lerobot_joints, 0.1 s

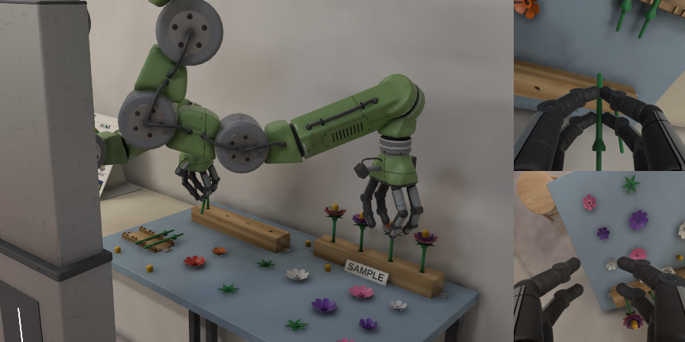R joints 44 -26 87 51 123 144 10, 359 -469 1014, 0 0 -100, 37 93 0, 43, tips 18 -30 147, 18 29 146, -18 29 146, -18 -29 146. L joints -8 -26 51 79 141 106 74, 491 165 905, 31 6 -95, -18 98 0, 0, tips 18 7 146, 18 -6 146, -18 -10 146, -18 10 147. Torso joints 804. Base. Camera -666 -940 1453, 75 59 -29, 62 -78 1
{"right_j1.pos": 44.2, "right_j2.pos": -26.4, "right_j3.pos": 87.0, "right_j4.pos": 50.7, "right_j5.pos": 122.7, "right_j6.pos": 144.4, "right_j7.pos": 10.2, "right_grip.pos": 34, "right_thumb_x.pos": 18.4, "right_thumb_y.pos": -29.8, "right_thumb_z.pos": 146.8, "right_index_x.pos": 18.4, "right_index_y.pos": 29.1, "right_index_z.pos": 146.3, "right_middle_x.pos": -18.4, "right_middle_y.pos": 29.2, "right_middle_z.pos": 146.3, "right_ring_x.pos": -18.4, "right_ring_y.pos": -29.0, "right_ring_z.pos": 146.3, "left_j1.pos": -7.9, "left_j2.pos": -25.8, "left_j3.pos": 51.2, "left_j4.pos": 79.2, "left_j5.pos": 140.9, "left_j6.pos": 105.6, "left_j7.pos": 74.3, "left_grip.pos": 0, "left_thumb_x.pos": 18.4, "left_thumb_y.pos": 6.7, "left_thumb_z.pos": 146.2, "left_index_x.pos": 18.4, "left_index_y.pos": -6.2, "left_index_z.pos": 145.9, "left_middle_x.pos": -18.4, "left_middle_y.pos": -9.9, "left_middle_z.pos": 146.4, "left_ring_x.pos": -18.4, "left_ring_y.pos": 10.4, "left_ring_z.pos": 146.6, "t1.pos": 804.2, "forward.pos": 0.0, "left.pos": 0.0, "turn_left.pos": 0.0}

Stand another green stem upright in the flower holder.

{"right_j1.pos": 44.2, "right_j2.pos": -26.3, "right_j3.pos": 86.9, "right_j4.pos": 50.7, "right_j5.pos": 122.7, "right_j6.pos": 144.4, "right_j7.pos": 10.2, "right_grip.pos": 34, "right_thumb_x.pos": 18.4, "right_thumb_y.pos": -30.1, "right_thumb_z.pos": 146.8, "right_index_x.pos": 18.4, "right_index_y.pos": 29.6, "right_index_z.pos": 145.7, "right_middle_x.pos": -18.4, "right_middle_y.pos": 29.6, "right_middle_z.pos": 145.7, "right_ring_x.pos": -18.4, "right_ring_y.pos": -29.6, "right_ring_z.pos": 145.8, "left_j1.pos": -12.7, "left_j2.pos": -25.7, "left_j3.pos": 47.2, "left_j4.pos": 82.8, "left_j5.pos": 139.8, "left_j6.pos": 95.3, "left_j7.pos": 86.0, "left_grip.pos": 0, "left_thumb_x.pos": 18.4, "left_thumb_y.pos": 4.4, "left_thumb_z.pos": 145.3, "left_index_x.pos": 18.4, "left_index_y.pos": -2.2, "left_index_z.pos": 143.8, "left_middle_x.pos": -18.4, "left_middle_y.pos": -4.8, "left_middle_z.pos": 144.4, "left_ring_x.pos": -18.4, "left_ring_y.pos": 5.1, "left_ring_z.pos": 144.4, "t1.pos": 804.2, "forward.pos": 0.0, "left.pos": 0.0, "turn_left.pos": 0.0}
